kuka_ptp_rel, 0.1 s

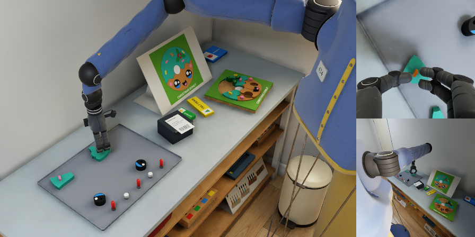R joints 89 41 -118 74 -62 8 23, 864 -423 51, -1 3 -100, -20 98 3, 14, tips 0 -19 159, 15 17 160, -15 17 160. Torso joints 853. Camera 851 950 1276, -18 -76 -63, -98 22 1

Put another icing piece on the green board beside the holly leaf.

GRIP(13.2)
